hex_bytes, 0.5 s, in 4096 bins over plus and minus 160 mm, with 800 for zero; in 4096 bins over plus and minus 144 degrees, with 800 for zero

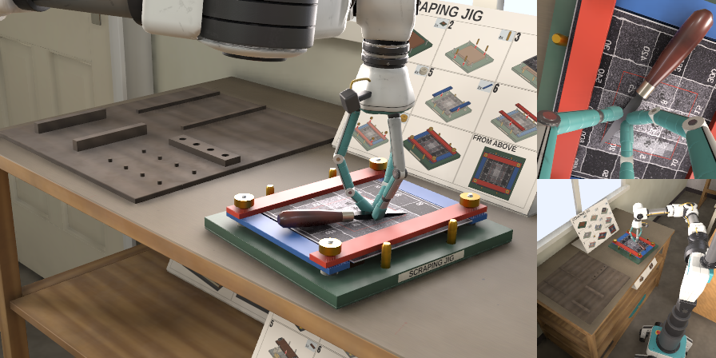R 143 457 1076, -3 100 0, -40 -1 92, 4, tips 0 -11 199, 2 5 198, -7 5 198. Base. Camera 508, 0 36 93, 100 0 0

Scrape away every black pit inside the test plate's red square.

816977800804801746FFF8008008008008008008008008007FB7FE7FF
